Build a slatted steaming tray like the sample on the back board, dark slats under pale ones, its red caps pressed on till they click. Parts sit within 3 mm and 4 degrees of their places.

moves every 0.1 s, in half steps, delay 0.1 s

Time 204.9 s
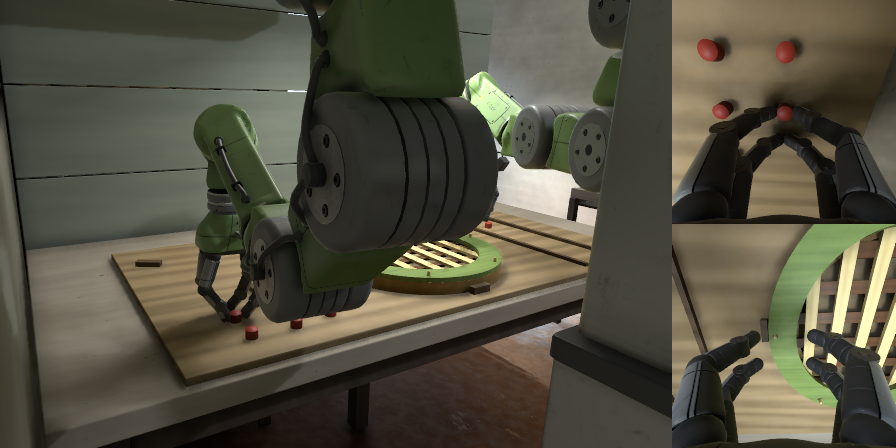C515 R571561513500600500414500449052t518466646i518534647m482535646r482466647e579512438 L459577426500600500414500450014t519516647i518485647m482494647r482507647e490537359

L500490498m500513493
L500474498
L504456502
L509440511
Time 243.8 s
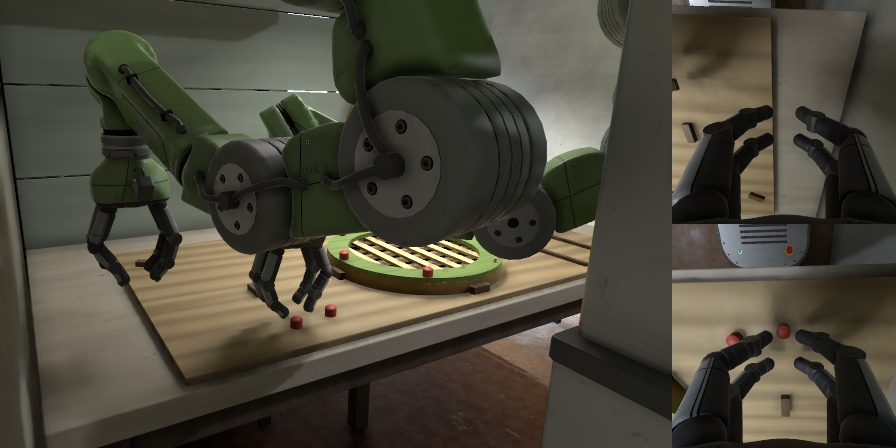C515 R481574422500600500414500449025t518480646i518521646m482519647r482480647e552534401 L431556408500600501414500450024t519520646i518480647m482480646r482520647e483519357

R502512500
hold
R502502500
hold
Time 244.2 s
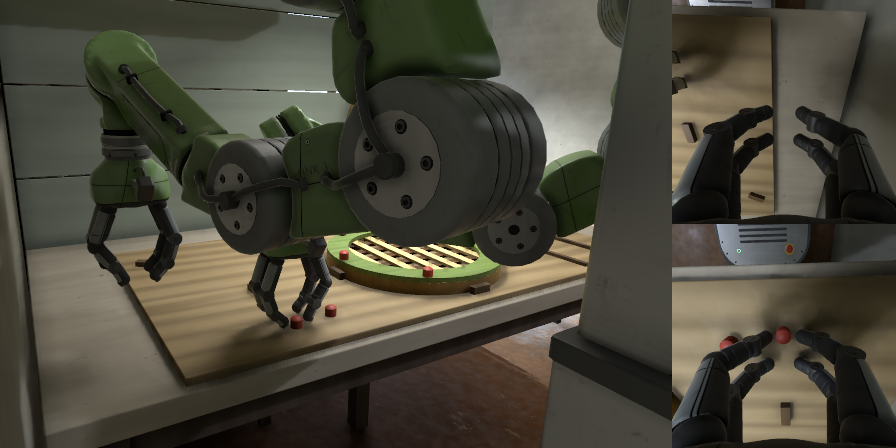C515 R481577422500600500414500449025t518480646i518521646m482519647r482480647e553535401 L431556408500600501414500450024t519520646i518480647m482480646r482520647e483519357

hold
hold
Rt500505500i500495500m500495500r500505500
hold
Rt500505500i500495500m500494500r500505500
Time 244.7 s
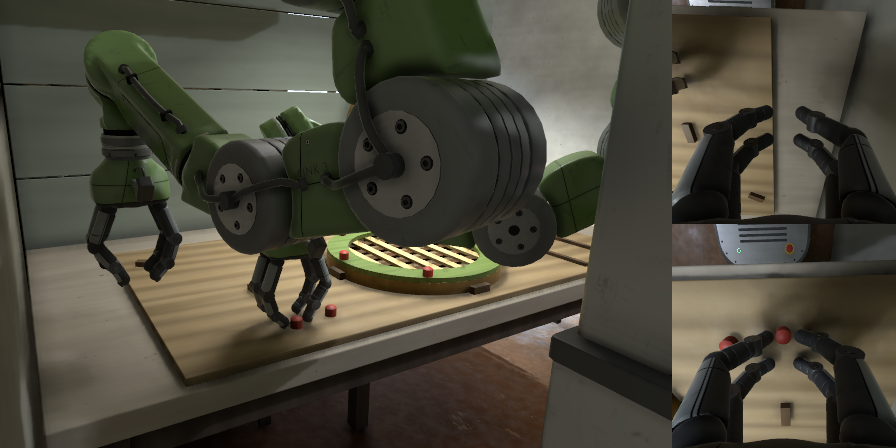C515 R481577422500600500414500449020t518483647i518518647m482518647r482482647e553535401 L431556408500600501414500450024t519520646i518480647m482480646r482520647e483519357

Rt500505500i500495500m500494500r500505500
Rt501500500i500499500m500494500r500505500
Rm500494500r500505500
Rm500494500r500505500
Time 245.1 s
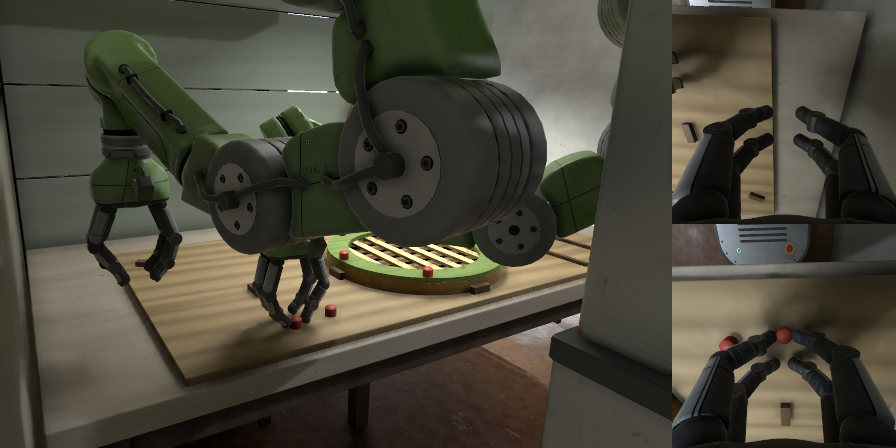C515 R481577422500600500414500449016t518485647i518517647m482511647r482488647e553535401 L431556408500600501414500450024t519520646i518480647m482480646r482520647e483519357

Rm500494500r500505500
Rr500505500
Rt500503499i500496499m500497498r500503499
Rt500506498i500491497m500492496r500507496
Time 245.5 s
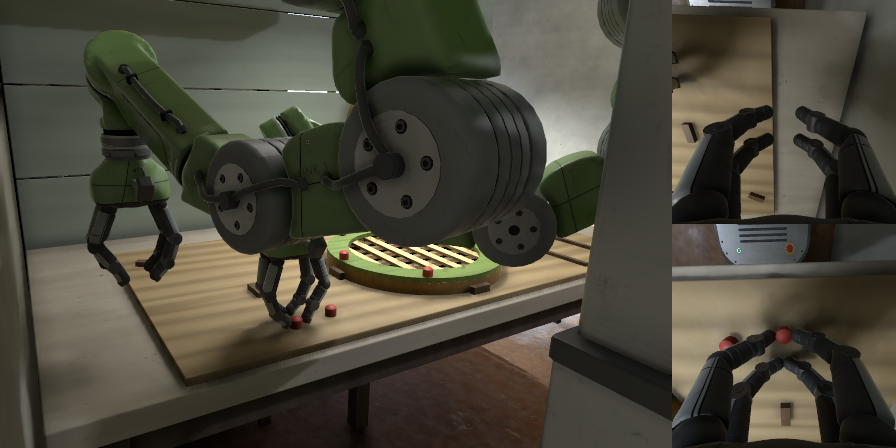C515 R481577422500600500414500449017t519484647i518516647m482506648r482492647e553535401 L431556408500600501414500450024t519520646i518480647m482480646r482520647e483519357

Rt500510496i500486494m500487493r500512493
R504488500i500486494
R504472500m500487494r500512495
R505454505t499509497r500512495
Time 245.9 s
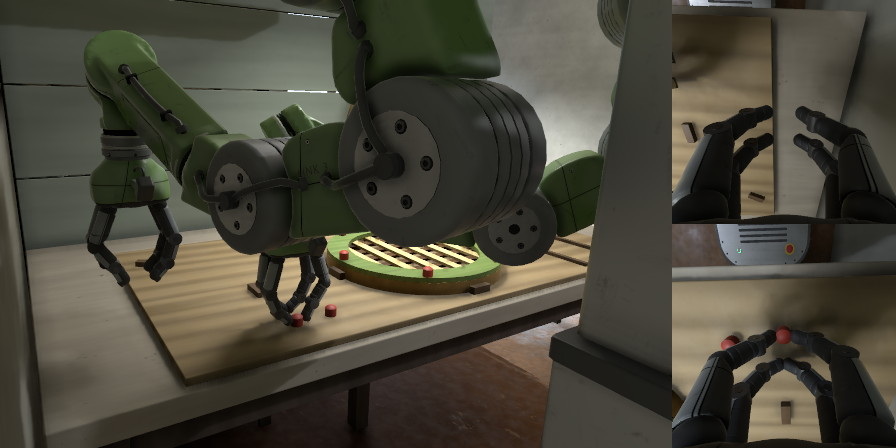C515 R482575422500600500414500449013t519486646i518514646m482505646r482493646e553535401 L431556408500600501414500450024t519520646i518480647m482480646r482520647e483519357

R508438515
R521438538i500487495
R534454566
R545474587
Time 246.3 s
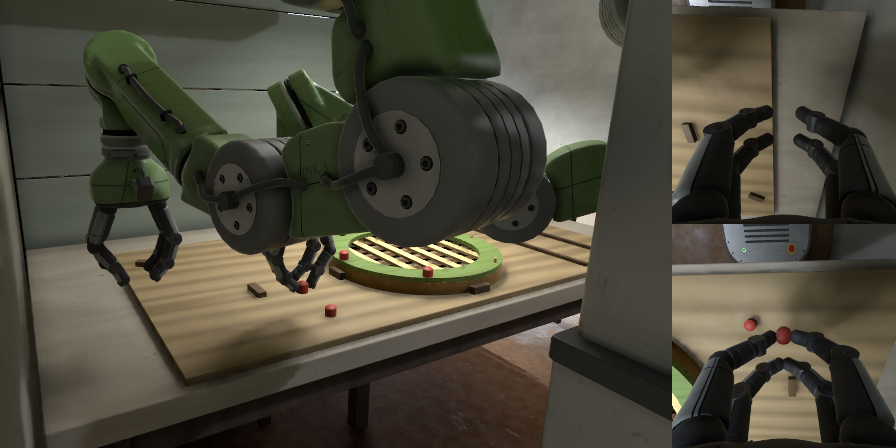C515 R484564428499600500414499449013t518486647i518514646m482504646r482493646e552528402 L431556408500600501414500450024t519520646i518480647m482480646r482520647e483519357

R550488599
R552498601
R550500601
R550498601
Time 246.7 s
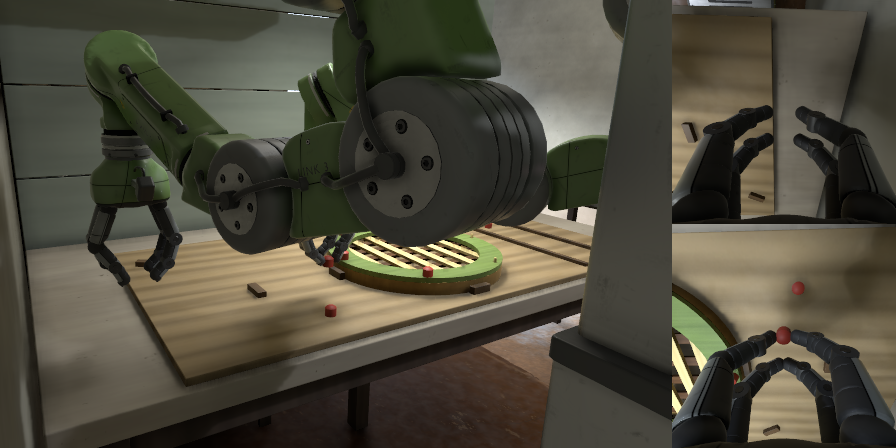C515 R494562449499600499414499449013t518486647i518514646m482504646r482493646e555525409 L431556408500600501414500450024t519520646i518480647m482480646r482520647e483519357

R550498601
R550498601
R550498601
R552500601
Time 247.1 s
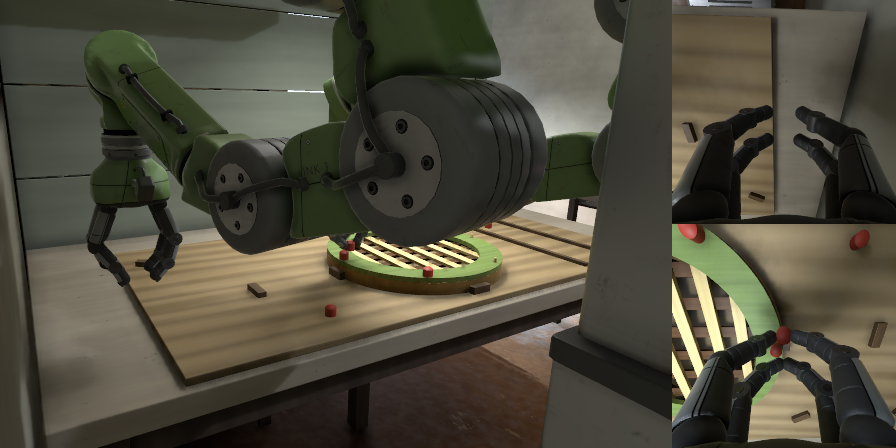C515 R504562471500600499414499449013t518486647i518514646m482504646r482493646e556523418 L431556408500600501414500450024t519520646i518480647m482480646r482520647e483519357

R550498601
R550498601
R550498599t501510496i499487496
R550498601i499487496
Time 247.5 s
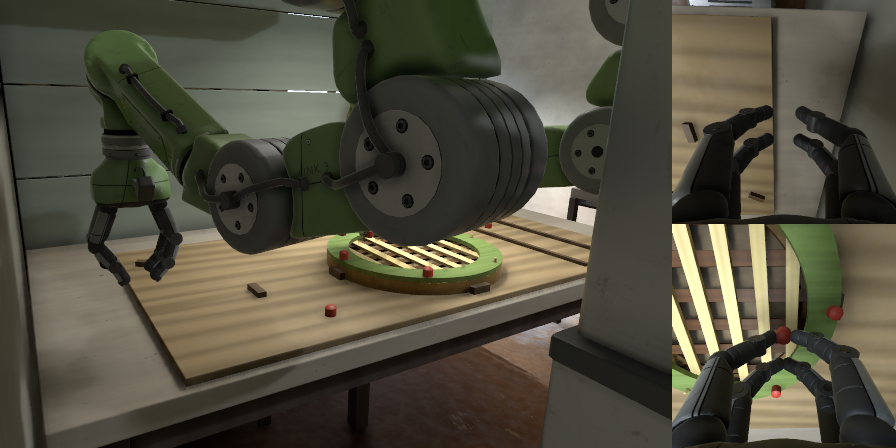C515 R514562493500600499414499449013t518486647i518514646m482504646r482493646e556520430 L431556408500600501414500450024t519520646i518480647m482480646r482520647e483519356

R548498601i499487495
R550498601i499487495
R550498599i499487494
R548496601i499487495
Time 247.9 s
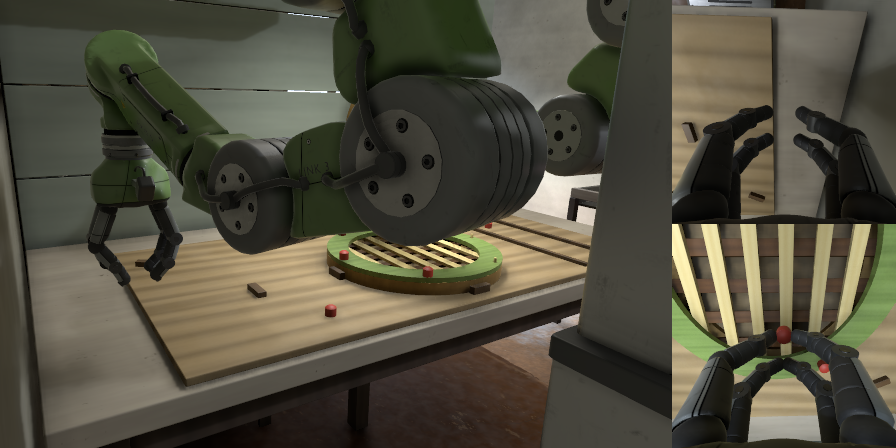C515 R525562515500600499414499449013t519486646i518515647m482504646r482493646e557515445 L431556408500600501414500450024t519520646i518480647m482480646r482520647e483519356

R548496601i499487495
R543498592i499487495
R535500574
R522502550
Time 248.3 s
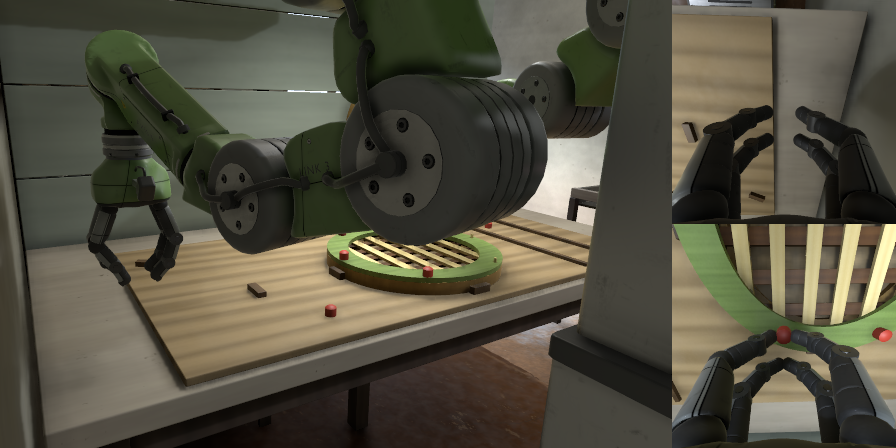C515 R534562535500600499414499449013t519486646i518515646m482504646r482493646e559503461 L431556409500600501414500450024t519520646i518480647m482480646r482520647e483519356

R509504521
R500504502
R500502496
hold
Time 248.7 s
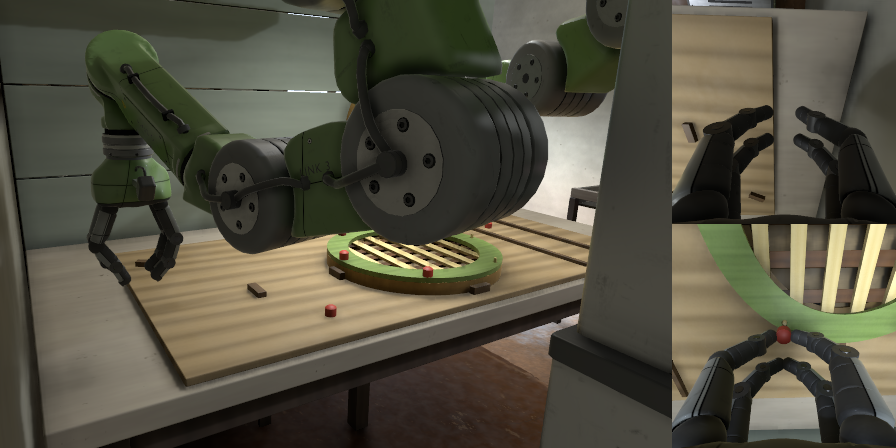C515 R537563540500600499414499449013t519486646i518515646m482504646r482493646e560497467 L431556408500600501414500450024t519520646i518480647m482480646r482520647e483519356

hold
R500498498
hold
hold
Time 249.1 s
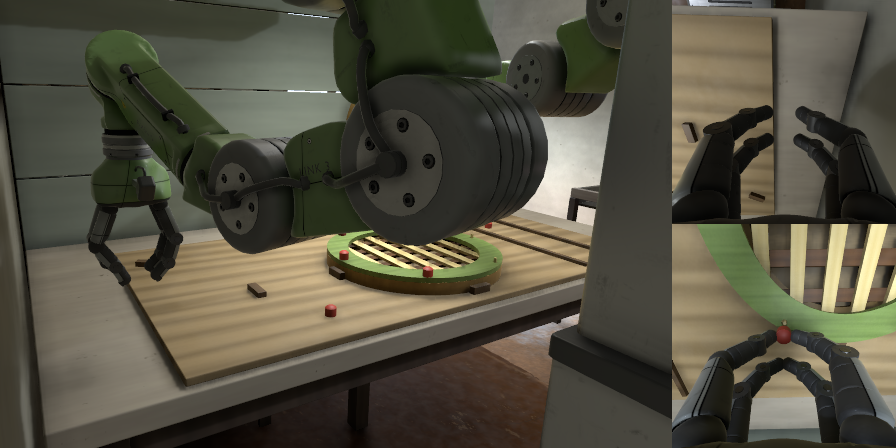C515 R536563541500600500414500449013t519486646i518515646m482504646r482493646e560497467 L431556409500600500414500450024t519520646i518480647m482480646r482520647e483519356

hold
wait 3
Re500476500
R499498494e498482500
R499496492e498488498 Le498500502
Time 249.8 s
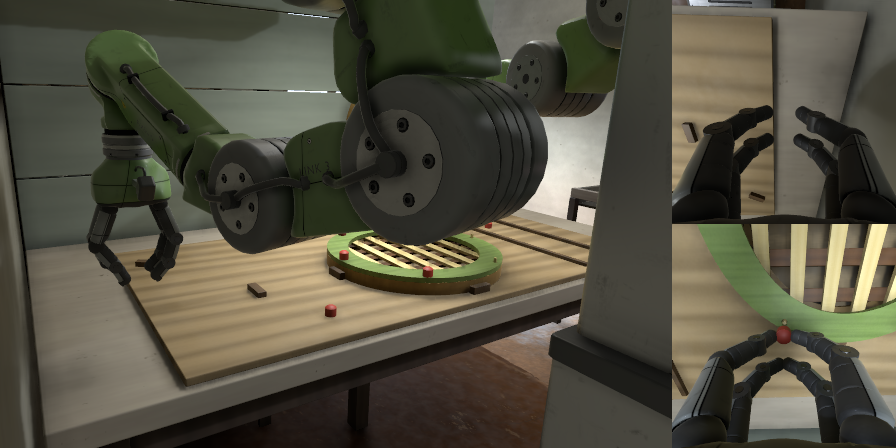C515 R536563541500600500414500449013t519486646i518515646m482504646r482493646e560496467 L431556408500600500414500450024t519520646i518480647m482480646r482520647e483519356

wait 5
R502498496
hold
hold
R503498494
